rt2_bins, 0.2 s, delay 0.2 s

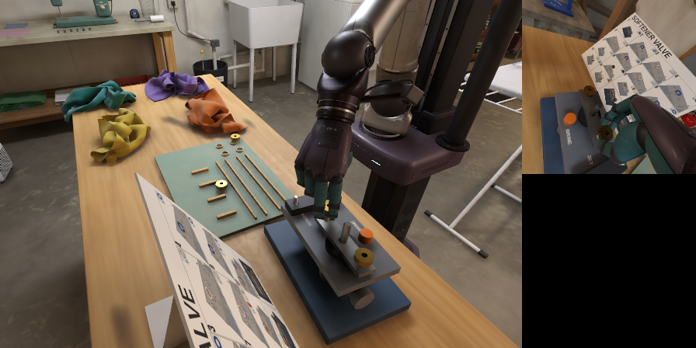R 509 296 143, -3 4 -100, 76 65 0, 20, tips 14 28 124, 25 63 126, 6 64 125, -10 43 56, -22 41 51. Base. Camera 793 585 492, -38 -71 -59, -89 46 1

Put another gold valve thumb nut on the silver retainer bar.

0 128 128 126 128 128 128 240 128 128 128 128 128 128 128 128 128 128 128 128 128 128 128 128 128 128
